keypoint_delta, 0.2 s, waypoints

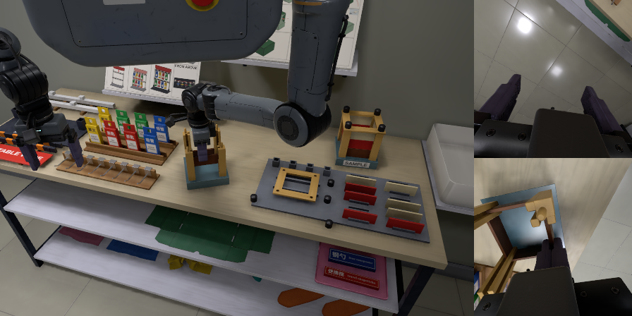R -116 652 857, 1 100 0, 19 0 -98, 5. L -446 505 645, 0 100 0, 99 0 12, 94. Base. Camera 1555, -1 61 79, 100 1 0

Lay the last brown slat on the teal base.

R500536500501500495499500505 L500500500 B500500500
